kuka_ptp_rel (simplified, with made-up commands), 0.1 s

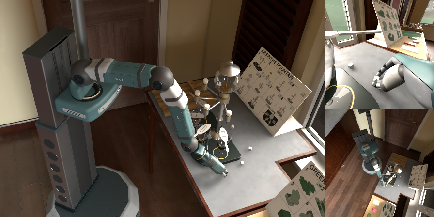R joints -6 74 88 -31 49, 703 101 17, 30 49 -82, 85 -52 0, 4, tips 15 32 124, 16 59 126, 6 43 74. Torso joints 706. Base. Camera 837 -1051 1415, -27 69 -67, 92 40 4

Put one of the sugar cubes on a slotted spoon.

PTP_REL {A1 0.00, A2 -0.38, A3 0.32, A4 0.05, A5 0.00}
GRIP(0.0)
SET_thumb({thumb_x 0.5, thumb_y 1.0, thumb_z -0.2})
